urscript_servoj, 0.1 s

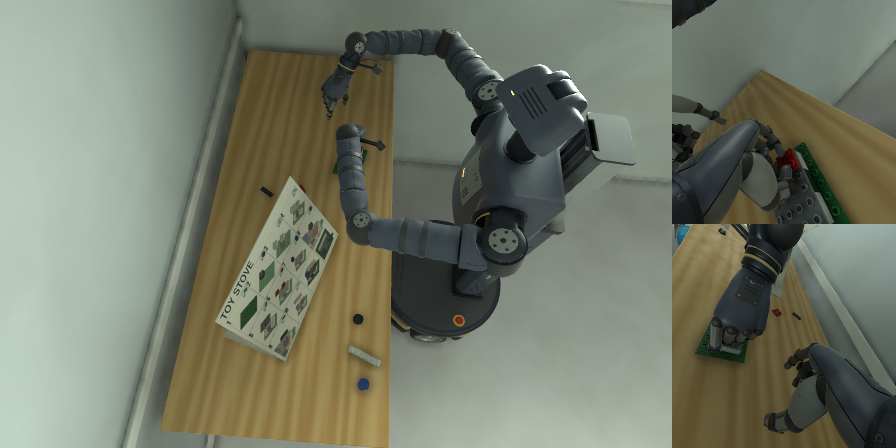R joints 56 68 -52 94 102 -68 -42, 524 -334 102, 0 0 -100, 50 86 0, 49, tips 15 3 124, 15 90 125, 6 44 74, -10 40 66, -21 39 60. L joints 75 -5 -89 73 91 -54 -27, 435 -222 39, 0 0 -100, 17 99 -1, 8, tips 18 -31 107, 18 -62 108, 6 -45 62, -10 -43 56, -22 -42 51. Torso joints 553. Base. Camera 429 631 1186, 3 -43 -90, -99 -14 4
servoj([0.9745, 1.1913, -0.9107, 1.6458, 1.7870, -1.1801, -0.7328]) # right
rq_move(126) # right
set_thumb([0.015, 0.003, 0.124]) # right
set_index([0.015, 0.090, 0.125]) # right
set_middle([0.006, 0.044, 0.074]) # right
set_ring([-0.010, 0.040, 0.066]) # right
set_little([-0.021, 0.039, 0.060]) # right
servoj([1.3143, -0.0815, -1.5569, 1.2821, 1.5963, -0.9343, -0.4744]) # left
rq_move(234) # left
set_thumb([0.018, -0.031, 0.107]) # left
set_index([0.018, -0.062, 0.108]) # left
set_middle([0.006, -0.045, 0.062]) # left
set_ring([-0.010, -0.043, 0.056]) # left
set_little([-0.022, -0.042, 0.051]) # left
set_torso([0.553])
set_base([0.000, 0.000, 0.0000])

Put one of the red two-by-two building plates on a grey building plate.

servoj([0.9744, 1.1900, -0.9109, 1.6424, 1.7879, -1.1806, -0.7353]) # right
set_thumb([0.015, 0.004, 0.124]) # right
set_ring([-0.010, 0.041, 0.066]) # right
servoj([1.3043, -0.0849, -1.5612, 1.2725, 1.5916, -0.9289, -0.4809]) # left
rq_move(255) # left
set_thumb([0.018, -0.037, 0.104]) # left
set_index([0.019, -0.055, 0.105]) # left
set_ring([-0.011, -0.042, 0.057]) # left
set_little([-0.022, -0.042, 0.050]) # left
